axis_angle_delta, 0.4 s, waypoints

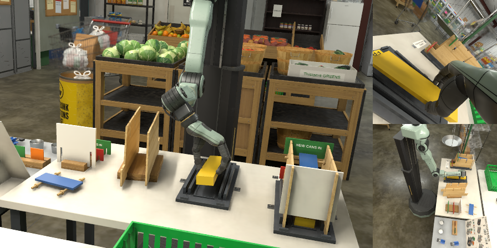R 509 279 80, 9 11 -99, -28 96 8, 49, tips 19 19 149, 26 88 150, 5 88 150, -16 88 145. Base. Camera 1731 781 624, -86 -43 -29, -46 88 7

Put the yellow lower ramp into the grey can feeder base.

position: -0.1 0.1 -0.6; rotation: -0.18 0.98 -0.12 0.3; gripper: 3.5; thumb: -0.1 3.9 -1.1; index: 0.0 -2.2 -0.6; middle: 0.1 -1.3 -0.3; ring: 0.0 -0.6 -0.1
